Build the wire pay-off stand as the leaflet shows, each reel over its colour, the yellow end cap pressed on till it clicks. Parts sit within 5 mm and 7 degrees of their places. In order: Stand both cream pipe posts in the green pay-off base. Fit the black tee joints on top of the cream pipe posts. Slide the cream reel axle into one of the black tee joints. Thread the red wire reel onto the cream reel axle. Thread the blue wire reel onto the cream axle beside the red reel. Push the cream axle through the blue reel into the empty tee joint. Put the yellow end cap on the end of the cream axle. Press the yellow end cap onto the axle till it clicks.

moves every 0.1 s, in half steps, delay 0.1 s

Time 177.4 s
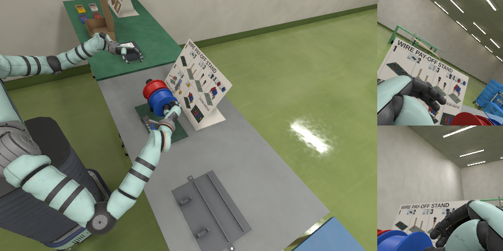C551 R494650397474544586578458545007t513528605i518549605m503546605e451663289 L449642458550518415414500449046t511491604i519432606m504432605e341667470

R484500519t500505500i500495500m500496500 Lm499500500
R488500514t500505500i500495500
R492498507t500505500i500495500
Rt500502499i500499499
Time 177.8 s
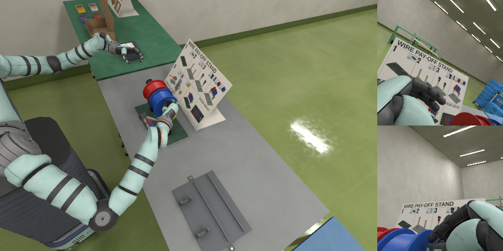C551 R492651401474544586578458545000t513534605i518544606m503542605e451663291 L449642458550518415414500449046t512490604i518432606m503432605e341667470

R496496500t501507498i499495498m500497499
R496496503t501514495i499490496m500495498
R496496504t502516494i499491496m500495497
R493496505t501506498i500498499m500500499
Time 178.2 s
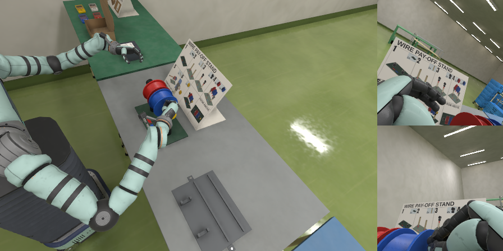C551 R492651401474544586578458545000t511535604i518540605m503540605e451663291 L449642458550518415414500449045t512490604i518432606m503432605e341667470

R492496507t502502499i500501500m500501500
R492496507t501502499
R493496505t501504499
R494496504m501499500
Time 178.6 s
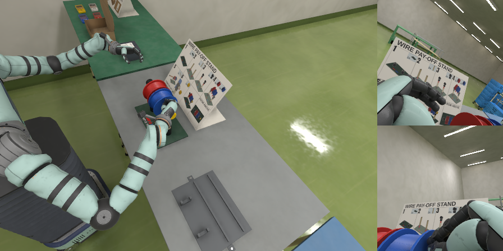C551 R491651403474544586578458545000t511534604i518540605m503541605e452664292 L449642458550518415414500449045t512490604i518432606m503432605e341667470

R494496504
R494498504
hold
Rt501504499
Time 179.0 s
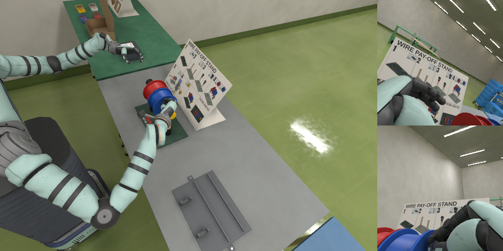C551 R490651403474544586578458545000t511534605i518540605m504541605e452664292 L449642458550518415414500449045t512490604i518432606m503432605e341667470

R497496501
Ri501501500
Rt501503498
hold
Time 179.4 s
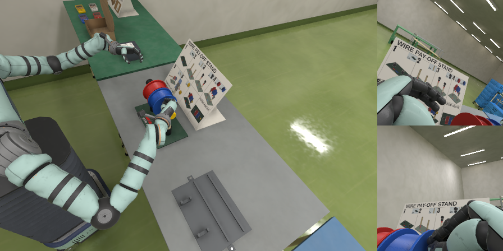C551 R490651403474544586578458545000t512534605i518540605m504541605e452664292 L449642458550518415414500449045t512490604i518432606m503432605e341667470

Rt500503499
Rt500505499
hold
Rt500504499i500501500
hold
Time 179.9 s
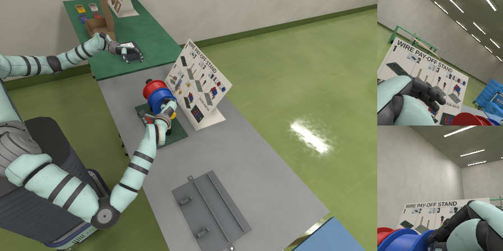C551 R490651403474544586578458545000t511534604i519540605m504541605e452664292 L449642458550518415414500449045t512490604i518432606m503432605e341667470

hold
Ri500501500
Rt500503499
hold
hold
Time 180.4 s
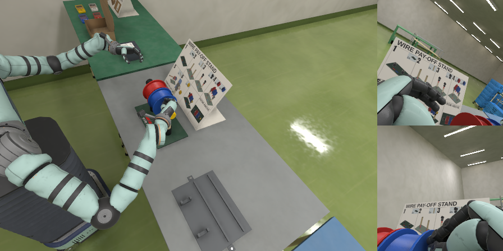C551 R490651403474544586578458545000t511534604i518540605m504541605e452664292 L449642458550518415414500449045t512490604i518432606m503432605e341667470

hold
hold
hold
hold
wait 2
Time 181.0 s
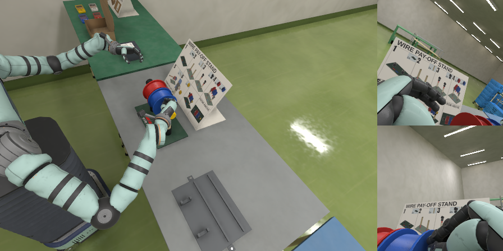C551 R490651403474544586578458545000t511534604i518540605m504541605e452664292 L449642458550518415414500449045t512490604i518432606m503432605e341667470

hold
hold
hold
hold
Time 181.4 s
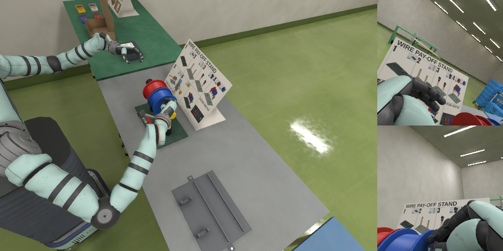C551 R490651403474544586578458545000t511534604i518540605m504541605e452664292 L449642458550518415414500449045t512490604i518432606m503432605e341667470

hold
hold
hold
hold
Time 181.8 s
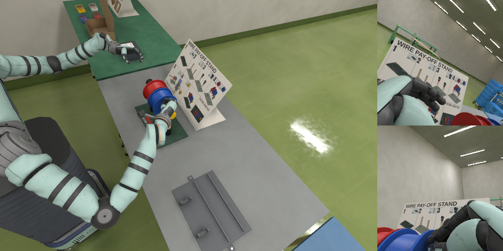C551 R490651403474544586578458545000t511534604i518540605m504541605e452664292 L449642458550518415414500449045t512490604i518432606m503432605e341667470

hold
hold
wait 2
Ri500502500
hold
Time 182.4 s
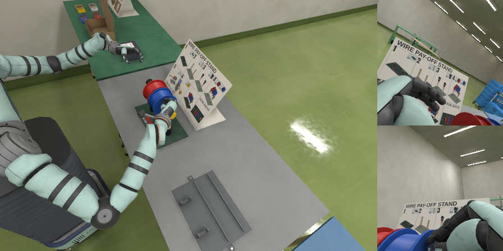C551 R490651403474544586578458545000t511534604i518540605m504541605e452664292 L449642458550518415414500449045t512490604i518432606m503432605e341667470

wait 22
Ri501501500
hold
hold
hold
hold
